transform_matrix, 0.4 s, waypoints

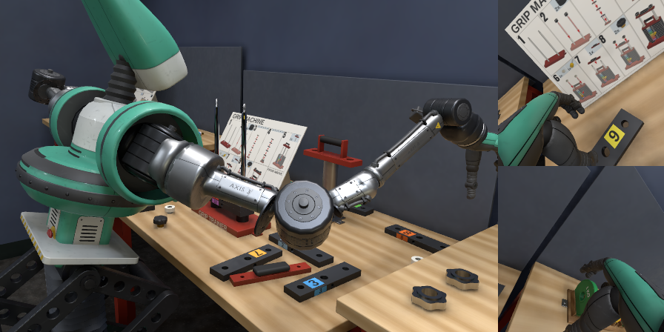R 676 -557 241, 31 -10 -95, 91 -24 32, 96, tips 15 -11 123, 24 105 125, 6 104 126, -10 40 66, -22 39 60. L 461 423 93, 0 0 -100, -100 -1 0, 64, tips 15 -7 124, 24 -86 125, 6 -87 125, -10 -40 66, -21 -39 59. Base. Camera -218 -937 483, 57 78 -25, 81 -58 2
right matrix: 0.262 0.915 0.308 0.676 0.965 -0.244 -0.097 -0.557 -0.013 0.323 -0.946 0.241; gripper: 0.096; thumb: 0.015 -0.011 0.123; index: 0.024 0.105 0.125; middle: 0.006 0.104 0.126; ring: -0.010 0.040 0.066; little: -0.022 0.039 0.060
left matrix: 0.009 -1.000 -0.001 0.461 -1.000 -0.009 0.003 0.423 -0.003 0.001 -1.000 0.093; gripper: 0.064; thumb: 0.015 -0.007 0.124; index: 0.024 -0.086 0.125; middle: 0.006 -0.087 0.125; ring: -0.010 -0.040 0.066; little: -0.021 -0.039 0.059
base: 0.000 0.000 0.000

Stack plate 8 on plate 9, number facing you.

right matrix: 0.253 0.919 0.302 0.679 0.967 -0.238 -0.089 -0.550 -0.010 0.315 -0.949 0.234; gripper: 0.081; thumb: 0.015 0.002 0.124; index: 0.024 0.092 0.125; middle: 0.006 0.097 0.125; ring: -0.010 0.040 0.067; little: -0.022 0.038 0.060
left matrix: 0.009 -1.000 -0.002 0.461 -1.000 -0.009 0.003 0.423 -0.003 0.001 -1.000 0.092
